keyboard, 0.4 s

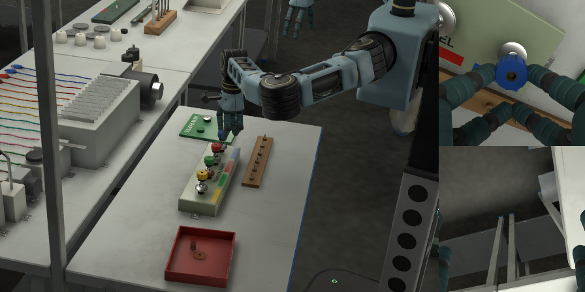R 303 696 2149, 0 100 0, -48 0 -88, 112, tips 19 -66 131, 19 66 131, -19 66 131, -19 -66 131. L 78 880 1726, 0 100 0, -26 0 97, 21, tips 18 18 130, 19 -19 131, -19 -5 127, -19 6 127. Base. Camera 981, 3 47 88, 100 -6 0

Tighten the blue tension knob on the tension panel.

L> a1 s8 e23 x15
